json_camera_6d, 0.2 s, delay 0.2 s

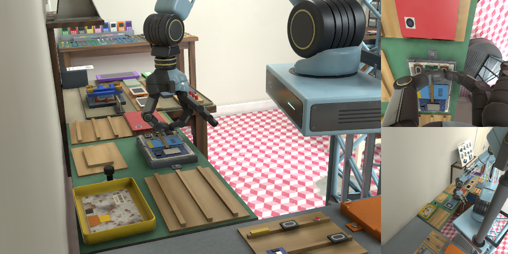R -61 6 1223, 3 94 33, 95 -13 27, 0, tips 0 -12 158, 30 124 157, 0 10 160, -30 125 156. Base. Camera 442, -4 -94 -33
{"arm": {"position": [-0.061, 0.006, 1.223], "rotation": [-0.297, -0.307, 0.904, 0.954, -0.127, 0.270], "gripper": 0.000, "thumb": [0.000, -0.012, 0.158], "index": [0.030, 0.124, 0.157], "middle": [0.000, 0.010, 0.160], "ring": [-0.030, 0.125, 0.156]}, "base": [0.000, 0.000, 0.000]}

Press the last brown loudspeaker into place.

{"arm": {"position": [-0.060, 0.020, 1.228], "rotation": [-0.296, -0.307, 0.905, 0.955, -0.127, 0.269], "gripper": 0.000, "thumb": [0.000, -0.007, 0.156], "index": [0.030, 0.116, 0.164], "middle": [0.000, 0.004, 0.157], "ring": [-0.030, 0.118, 0.162]}, "base": [0.000, 0.000, 0.000]}
